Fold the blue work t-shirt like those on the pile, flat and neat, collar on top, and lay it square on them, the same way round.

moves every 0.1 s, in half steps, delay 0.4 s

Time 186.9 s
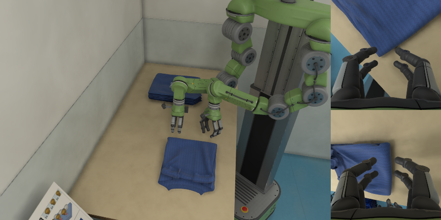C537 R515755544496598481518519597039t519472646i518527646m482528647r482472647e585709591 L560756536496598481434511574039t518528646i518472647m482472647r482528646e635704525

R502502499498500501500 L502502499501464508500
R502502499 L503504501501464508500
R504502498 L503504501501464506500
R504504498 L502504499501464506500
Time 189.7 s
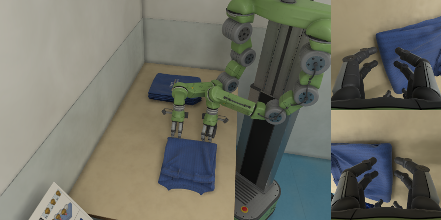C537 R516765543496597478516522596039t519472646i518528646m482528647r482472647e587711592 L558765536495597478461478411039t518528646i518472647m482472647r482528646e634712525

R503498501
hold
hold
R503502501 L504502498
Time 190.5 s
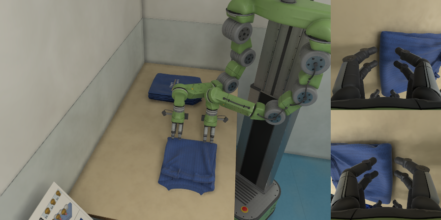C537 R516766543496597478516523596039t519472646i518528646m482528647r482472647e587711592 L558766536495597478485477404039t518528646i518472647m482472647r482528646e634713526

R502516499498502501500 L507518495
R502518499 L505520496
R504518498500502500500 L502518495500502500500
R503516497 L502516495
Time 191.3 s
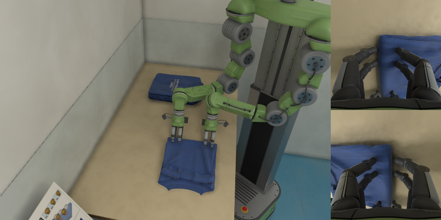C537 R516773542496597477517523596039t519472646i518528646m482528647r482472647e587712592 L559773534496597478483477404039t518528646i518472647m482472647r482528646e635714525

hold
hold
Li500499500
hold
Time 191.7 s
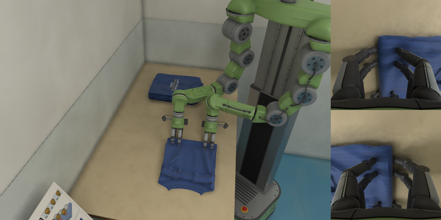C537 R516775542496597478517523596039t519472646i518528646m482528647r482472647e587713591 L559775534496597478483478404039t518528646i518473647m482473647r482528646e635714525

R504502498 Lm500499500
Rm500501500
hold
R502500499 Li500498500
hold
Rr500499500
R502500499 Li500498501
Rt499499501
Rm500501501
Rt499500501r500501500 Lt500499500i500499501
R501500497t500506500i500496501m500496501r500505500 Lt500495500i500504500m500504500r500496500
R502502495m500495500 L502500495i500505500m500505500
R502502495t501507499i500496500r500505500 L501502493t500495500r500496500
R502500495t500506500i500494500m500495500r500505500 L499500494t500495500i500505500m500505500r500496500
R499500494t500506500i500494500m500495500r500505500 L500500496t500495500i500505500m500505500r500496500
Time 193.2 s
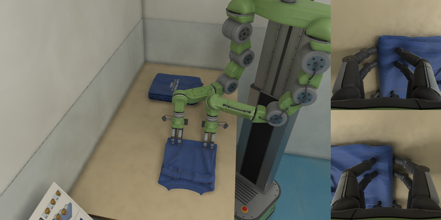C537 R516775541496597478517523596040t518472647i518528646m482528646r482472647e586713591 L559775534496597478483478404039t518528646i518472646m482472646r482528646e635714525

R499500494t500505500m500495500r500505500 L502500495t500495500m500505500r500496500
R502500495t500506500i500494500m500495500r500505500 L502500495t500495500i500505500m500505500r500496500
R502500495t500506500i500494500m500494500r500505500 L502500495t500495500i500505500m500505500r500496500
R500500496t500506500i500494500m500494500r500506500 L501500493t500495500i500505500m500505500r500496500
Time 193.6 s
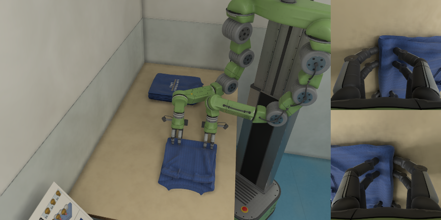C537 R516775540496597478517523596029t518478647i518523647m482523647r482477647e586713591 L559775533496597478483478404030t518522647i518477646m482476646r482524646e635714524

R500500496t500507499i500493499m500494499r500506499 L501500493t500494500i500506500m500505500r500496500
R501500493t500508499i500492499m500493499r500507499 L500500496t500494500i500506500m500505500r500495500
R501502493t500508499i500492499m500493499r500507499 L500502496t500494499i500507499m500506499
Rt500502499i500498499 L502502495t500493499i500507499m500506499r500495500
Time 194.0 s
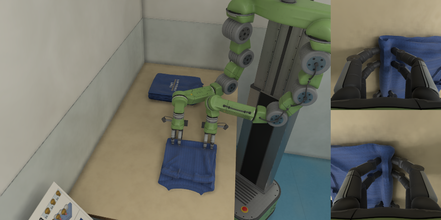C537 R515775539496597477517523596019t518484647i518519647m482519647r482481647e585713591 L559775532495597478483477404021t518517647i518481647m482482647r482520646e636714524

Rm500494500r500506500 Lt500495499i500508499m500507499r500495500
R502502499i500500499m500493499r500507499 Lt500498499i500503498r500494499
Rm500493499 L502502499i500503498m500507499r500493499
Rt500503499i500496499m500494498 Lm500503499r500493499
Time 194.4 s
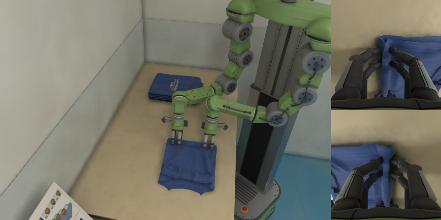C537 R515775538495597477517523596009t518489648i518514648m482515647r482486647e585713590 L558775530495597478483477404014t518513648i518483648m482485647r482517647e636714524

Rt500514494i500481492m500481491r500521490 Lr500493499
Rt500523488i500468483m500468481r500534480 Lt500491497i500513495m500515494r500488495
Rt500527484i500464477m500463475r500540473 Lt500482491i500527487m500529485r500474486
Ri500465478r500538475 Lt500473485i500539477m500541475r500463476
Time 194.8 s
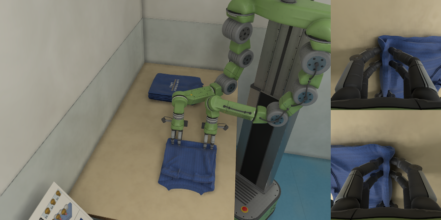C537 R515775538496597477517523596010t518489647i518515647m482512648r482487648e585713590 L558775530495597478483477404013t518512647i518483648m482486648r482515647e636714524

Rt500525485 Lm500538475
Lt500475485m500536476
R503502501
Lm500536477
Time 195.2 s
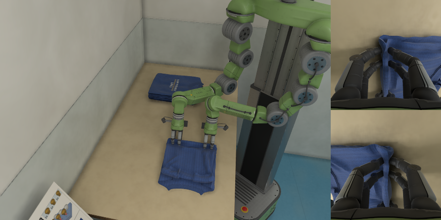C537 R515775538496597477517523596004t518491646i518511646m482510646r482489647e585713590 L558775530495597478483477404006t518509646i518488646m482489647r482512646e636714524

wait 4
R503498501 L503500501
R503486501e500490500 L503488501e500484500
R501470502e500474500 L503470501e500468500
R500454500e500462500 L503454501e500460500
R503452501e500460500 L504452500e500460500
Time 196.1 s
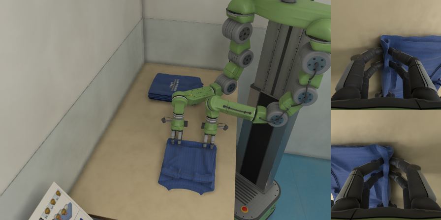C537 R515775538496597477517523596004t518491646i518511646m482510646r482490647e585713590 L558775530495597478483477404003t518509646i518489645m482490646r482511646e636714524

R503456501e500460500 L503458501e500462500
R503460501e500462500 L503462501e498462501
R502464499e500464500 L503464501e498462501
R500472500e499464498 L503472501e500464500
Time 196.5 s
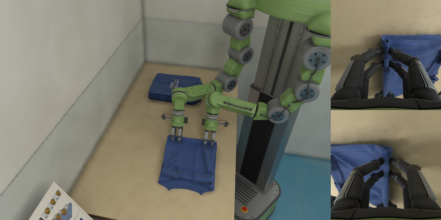C537 R515767538496597477517523596004t518491646i518511646m482510646r482490647e585708590 L558767530495597478483477404003t518509646i518489645m482490646r482511646e636709524

Re500476500 Le500476500
hold
hold
R502496499
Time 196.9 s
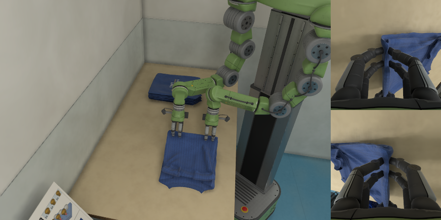C537 R515759538496597477517523596004t518491646i518511646m482510646r482490647e585700590 L558759530495597478483477404003t518509646i518489645m482490646r482511646e636700524

hold
hold
hold
R503492497 L503492497
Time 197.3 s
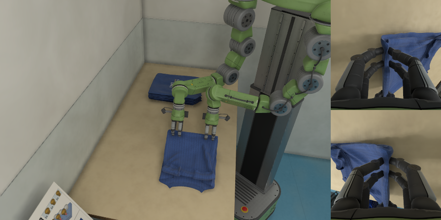C537 R515759538496597478517523596004t518491646i518511646m482510646r482490647e585697590 L558759530495597478483477404003t518509646i518489645m482490646r482511646e636697524

R502484495 L501484493498500501500
R501476491498500501500 L500476489
R501470487 L499470487498500501500
R498462481499500503500 L499462483498500501500
R498456479497500503500 L499458478496500502500
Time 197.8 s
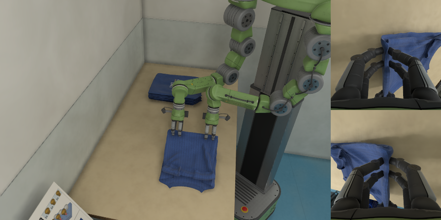C537 R515758537496597477517523596004t518491646i518511646m482510646r482490647e585697590 L558757530495597478483477404003t518509646i518489645m482490646r482511646e636697524

R498454479496500502500 L499456478
R499454478 L498454479496500502500
R499454477496500502500 L498456479
R499456478 L499456478496500500500
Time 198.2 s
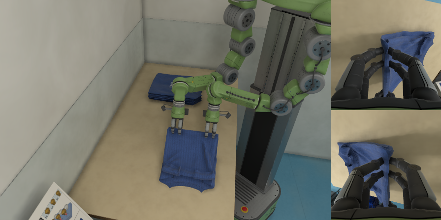C537 R514751534494597476517524595004t518491646i518511646m482510646r482490647e584696589 L558750526495597476483476405003t518509646i518489645m482490646r482511646e636696523

R498456479498500501500 L499456478
R498454479496500502500 L498456479496500502500
R499454477 L498458479
R499456477498500501500 L499456478496500502500
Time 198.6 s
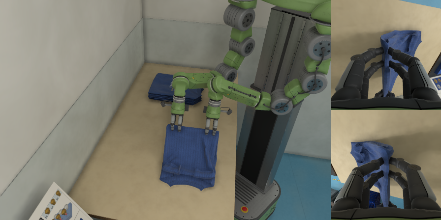C537 R514741529493596474517527595004t518491646i518511646m482510646r482490647e581694588 L557741521494596474483474405003t518509646i518489645m482491646r482511646e635695523

R497456477496500502500 L499456477496500502500
R499456478494500502500 L499458477496500502500
R499456477495500504500 L499456477496500502500
R499456477497500503500 L497456477494500502500
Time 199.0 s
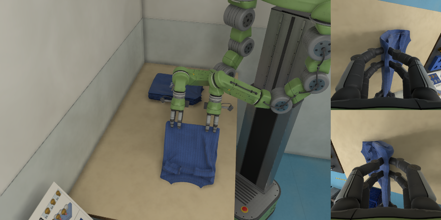C537 R513731524493596472517529594004t518491646i518511646m482510646r482490647e578693585 L556732517493596472483471406003t518509646i518489645m482491646r482511646e634692522

R499456477496500502500 L499458477494500502500
R497458477496500502500 L499458477495500504500
R499456477495500504500 L499456477495500504500
R499456477495500504500 L499456477494500502500
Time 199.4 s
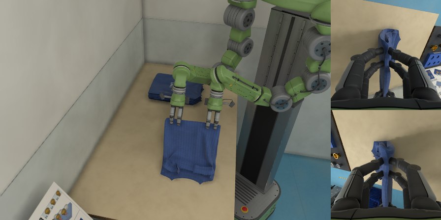C537 R512722519490595469516532593004t518491646i518511645m482510646r482490647e575690582 L555722511491595470483469407003t518509646i518489645m482491646r482511646e633689522

R499456477495500504500 L499456477494500502500
R499456477 L499456477
R499454477497500503500 L499458477497500503500
R499456477494500502500m500464477e491494489 L499458477495500504500r500464477e498472494
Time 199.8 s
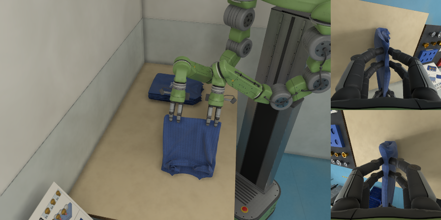C537 R511713514489594467515535592004t518491646i518511645m482510646r482490647e572688579 L554713506489594467484465408003t518509646i518490645m482491646r482511646e631686521

R497456477494500502500 L499456477494500502500
R499456477497500503500 L497454477495500504500
R499456477497502503500 L499456477
R499456477497502503500 L499456478497500503500
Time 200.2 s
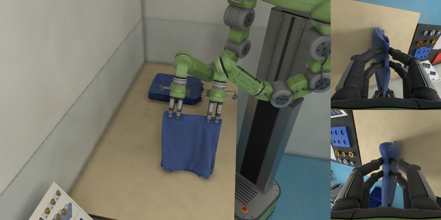C537 R510703508486592464515538592004t518491646i518511645m482510646r482490647e569685575 L553704500487592464485462409003t518509646i518490645m482491646r482511646e630682520

R499456477497500503500 L499456478495500504500
R499456478497500503500 L499456477495500504500
R499456478495500504500 L499456477497502503500i500533480
R498456479495500504500 L499456478497502503500
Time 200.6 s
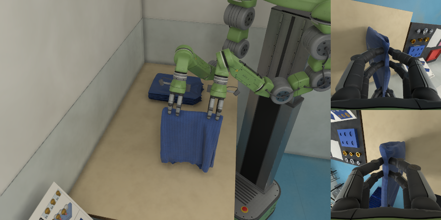C537 R508694503484591462515540590004t518491646i518511645m482510646r482490647e565681571 L552694495485591462486460410003t518509646i518490644m482491646r482511646e628676519

R497454477497500503500 L499456478495500504500
R499454477497500503500 L498456479
R499456478495500504500 L498456479497500503500
R499458478495500504500 L499456478497500503500
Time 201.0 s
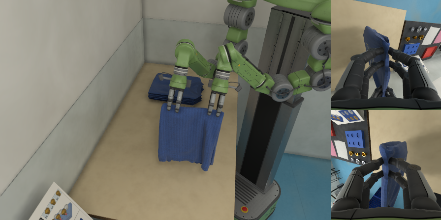C537 R508685498482590460514543589004t518491646i518511645m482510646r482490647e562677566 L550685490482590460486457411003t518509646i518490644m482491646r482512646e626671518

R498462481497500503500 L500460480497500503500
R500466485497500503500 L500466485497500503500
R502474488 L502476488497500503500
R501480493499502503500 L501480493
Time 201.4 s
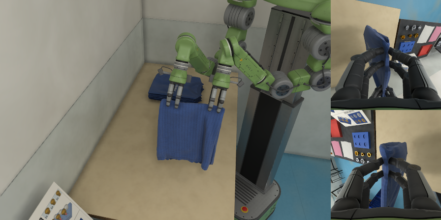C537 R506675492480588458513545588004t518491646i518511645m482510646r482490647e559672562 L549675485480589458487455412003t518509646i518490644m482491646r482512646e624667517

L501488497
hold
hold
hold
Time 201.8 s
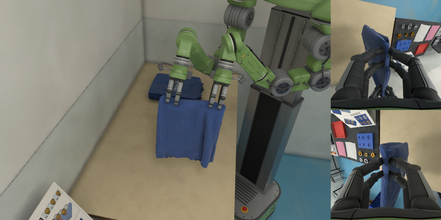C537 R506669489478587457512547588004t518491646i518511645m482510646r482490647e557668558 L549669481478587457488454412003t518509646i518490644m482491646r482512646e623663515

hold
hold
R503496501
hold
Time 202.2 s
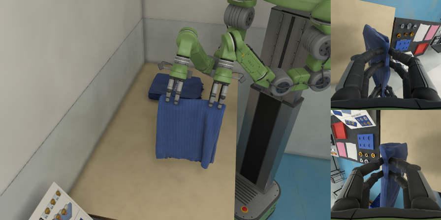C537 R506669489477587457512547588004t518491646i518511645m482510646r482490647e557667557 L549668481478587457488453412003t518509646i518490644m482491646r482512646e622662515

hold
R503498503
hold
hold
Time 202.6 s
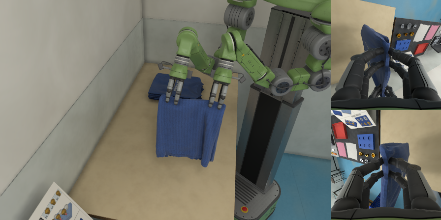C537 R506668489477587457512547588004t518491646i518511645m482510646r482490647e557667557 L549668481478587456488453412003t518509646i518490644m482491646r482512646e622662515

hold
hold
hold
hold
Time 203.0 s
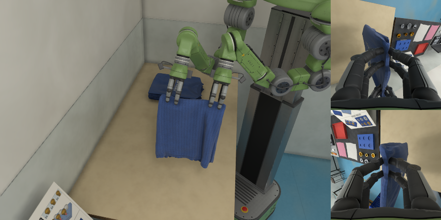C537 R506668489477587457512547588004t518491646i518511645m482510646r482490647e557667558 L549668481478587456488453412003t518509646i518490644m482491646r482512646e622662515

hold
hold
hold
B499499498
B497497491
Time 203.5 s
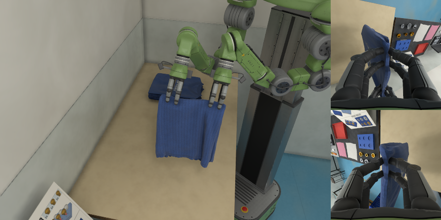C537 R506668489477587457512547588004t518491646i518511645m482510646r482490647e557667558 L549668481478587457488453412003t518509646i518490644m482491646r482512646e622662515

B493493480
B489490469
B485487460
B482484452
B479481444
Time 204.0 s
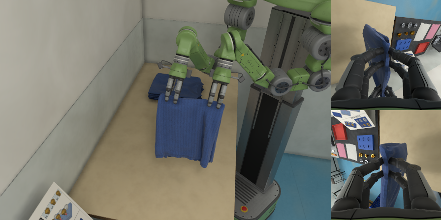C537 R505668492477587457514546587004t518491646i518511645m482510646r482490647e557667559 L547669483477587457487454412003t518509646i518490644m482491646r482512646e622662516

B476479436
B474477430
B472476426
Rt501525485 B471475423
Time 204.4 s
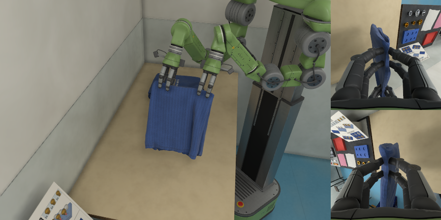C537 R497668519471587461525547585004t518491646i518511645m482510646r482490647e558667577 L538668505472587460475454415003t519509646i518490644m482491646r482512646e617662526

B470475421
B470475421
B470475422
B472475425
